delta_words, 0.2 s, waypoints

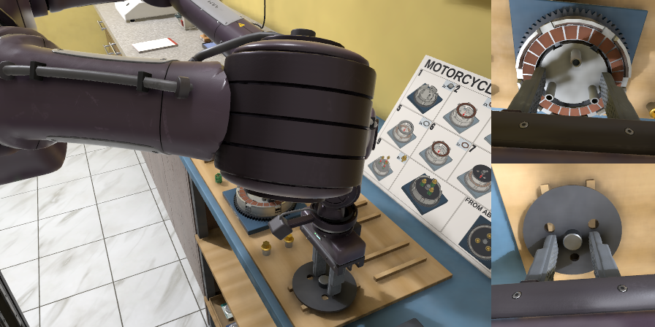R 116 545 470, 0 100 1, -40 -1 92, 34. L 21 519 696, 0 100 0, 40 0 -92, 59. Base. Camera 580, -2 55 83, 100 4 0

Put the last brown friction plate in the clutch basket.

R right 0 tipaway 0 close 34 L up 1 near 1 tipaway 0 close 3
